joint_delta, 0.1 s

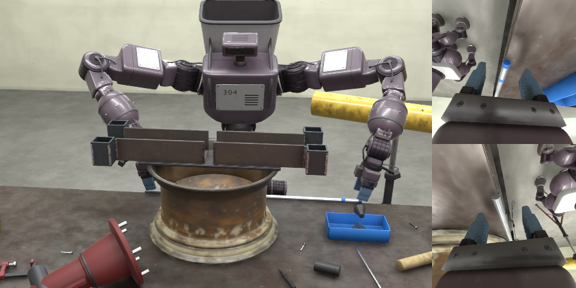R joints 108 90 -120 122 -85 40 -41, 525 -328 843, 1 24 -97, -100 8 1, 63. L joints 101 91 -113 101 -65 48 -79, 589 432 842, -2 -24 -97, 100 -8 0, 64. Torso joints 161. Camera 2212 -42 1658, -93 -3 -36, -3 100 0

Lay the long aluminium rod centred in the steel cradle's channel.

R497497500496501498498479 L498497500499499497502478
